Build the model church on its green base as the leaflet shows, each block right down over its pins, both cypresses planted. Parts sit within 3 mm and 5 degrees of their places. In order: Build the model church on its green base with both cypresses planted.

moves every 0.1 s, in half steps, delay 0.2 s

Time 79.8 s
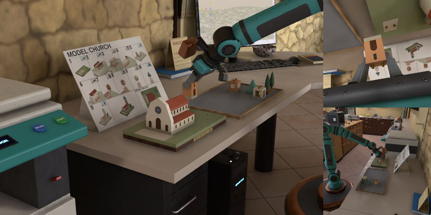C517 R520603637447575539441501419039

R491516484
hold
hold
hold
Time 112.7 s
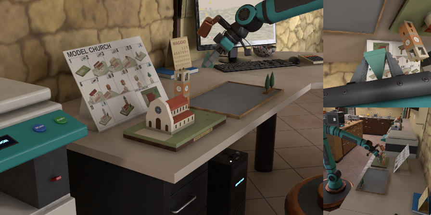C517 R539584655434575506492501400043

R446470437496434500500
R448472438498432500500
R448474438498432500500
R451476439498432501500
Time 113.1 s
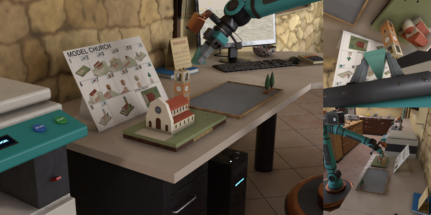C517 R529578644437575480531501405043

R452482440497434501500
R458490447497440501500
R465500454498448499500
R476510469498464499500
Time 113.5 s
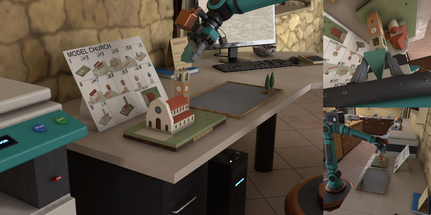C517 R521575635448575459562501422043

R486516482499480499500
hold
R500504497
R501500499500498500500
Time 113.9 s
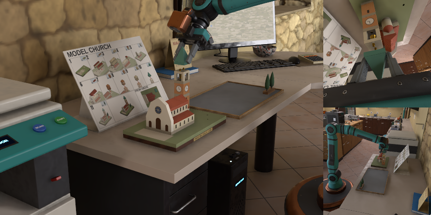C517 R516577629460575447580500440043

hold
hold
hold
R503502497
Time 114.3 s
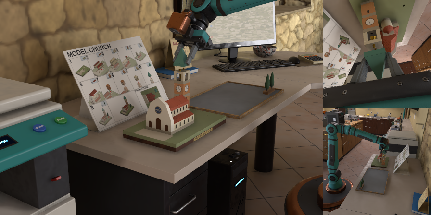C517 R516578629461575446580500441043

R503506497
R500510497
R500512497
R501512499
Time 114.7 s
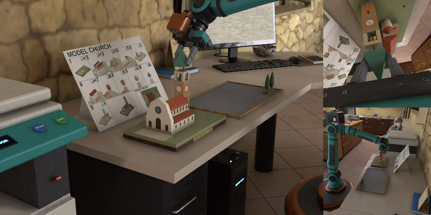C517 R516579629461575446580500441043

R501510499
R501508499
R501508499
R501508499
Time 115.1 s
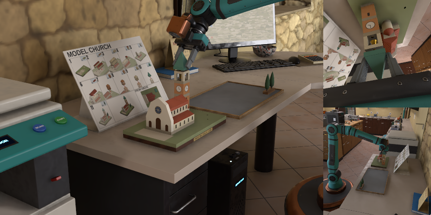C517 R516581629461575446580500441043

R501506499
hold
hold
R501500499500500500510
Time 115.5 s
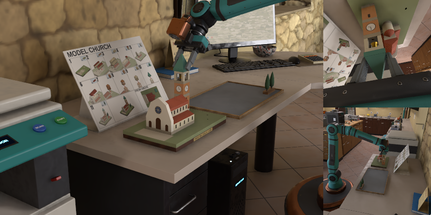C517 R516582629460574446580500441043

R501498499
hold
hold
hold
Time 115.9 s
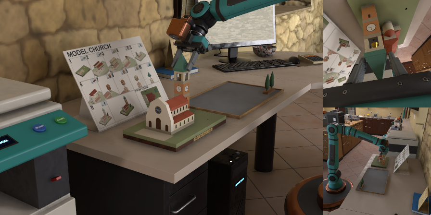C517 R516583629460574446580500441053

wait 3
R501482499
R506466500500502500500
R519438509500508500500
R537420523500516500500
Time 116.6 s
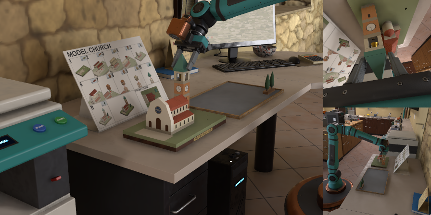C517 R516582629460574446580500441053

R561426539500526500500
R579446549500534500482
R591474558500540500500
R596494560502542501500
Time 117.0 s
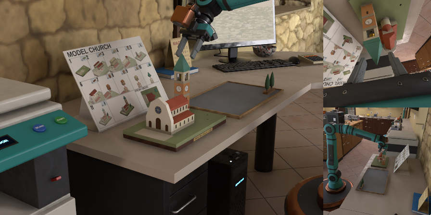C517 R523569634455574451574500432053

R598510563502544501500
R598520563502544501500
R598526563501544498500
R598528564501542498500
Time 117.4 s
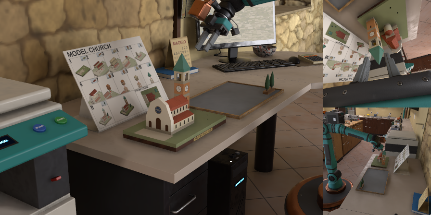C517 R539568644443574463554500416035

R597528564501542498500
R599528565503542499500
R599528564502542499500
R600528563502544498500
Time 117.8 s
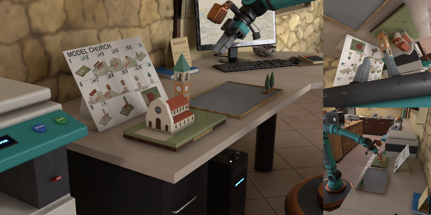C517 R556573656436574478531499405035

R601530565502544500500
R600530566502544500500
R601532565502542498500
R601532565502542498500
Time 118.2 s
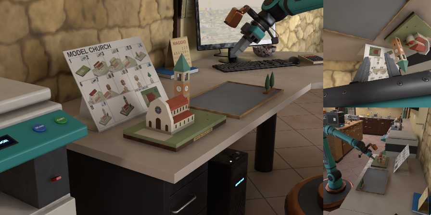C517 R573578667433574496506499400035

R602534565502542498500
R603534565502542498500
R602536566501544498500
R602538565501544497500
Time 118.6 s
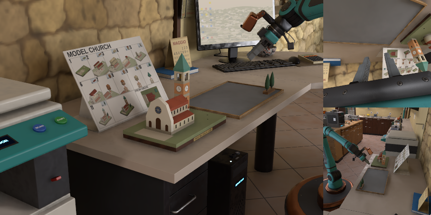C517 R590584678434574512481499402035

R602542564502542499500
R599546561502540499500
R588550554502536499500
R573550543501530497500
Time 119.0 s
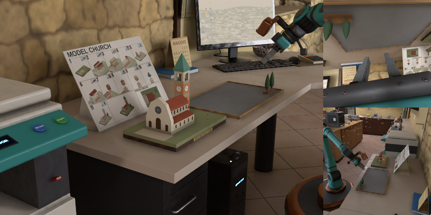C517 R606590688438574527460499409035

R550544531500520497500
R529534518500512497500
R513520510
R505508503
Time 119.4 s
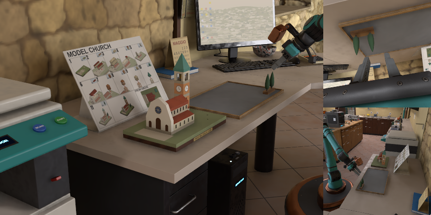C517 R619599696445574538443500418035

hold
hold
hold
hold
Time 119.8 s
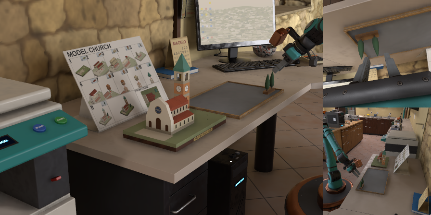C517 R620601697446575539442500419035

hold
hold
R501498501
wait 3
R497506503
R491514508
R479530516
R473542521
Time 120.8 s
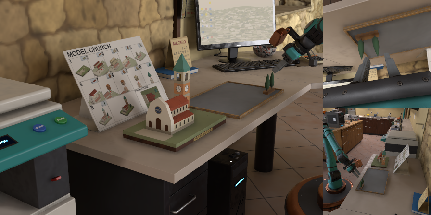C517 R620602698446575539442501419035

R470554524
R472560522
R479560516
R487554512
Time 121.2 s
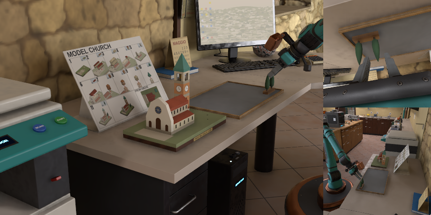C517 R615609701446575539442500419035

R494540505
R499528501
hold
hold
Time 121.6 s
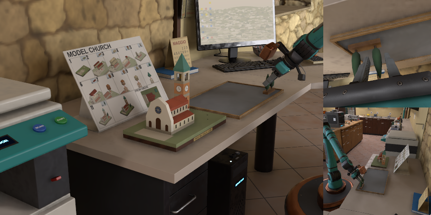C517 R612618703446575539442500419035

R501498499
R501498499499500501493
hold
hold
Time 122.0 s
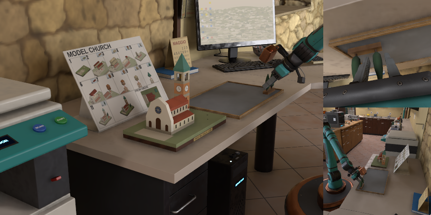C517 R612620703446575539442500419035

hold
R501498499500500500481
hold
hold
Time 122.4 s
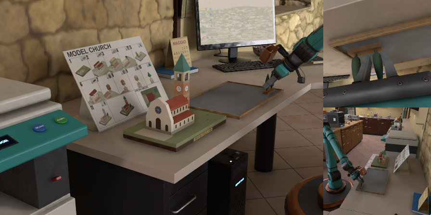C517 R612620703446575539442500419020

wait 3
R501488499
R501478499
R500462497
R495452491
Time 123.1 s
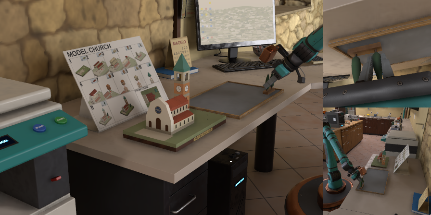C517 R612619703446575539442500419019

R478448469499500499500
R455452443497500497500
R434460419496500496500
R422470406496500496500
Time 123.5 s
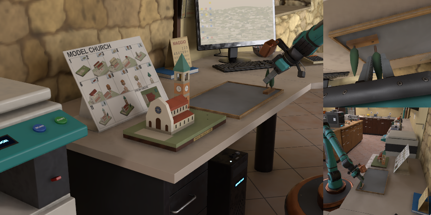C517 R610612701446575538441500419019

R417480400496500496500
R413486398
R413490398
R412492399497498500500
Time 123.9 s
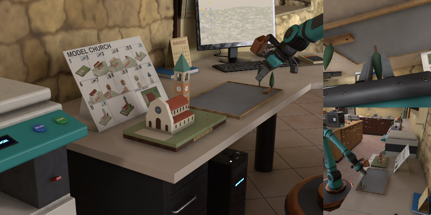C517 R598607687449578537441500419019

R414496397
R411498397
R411500397
R411500397499500501500
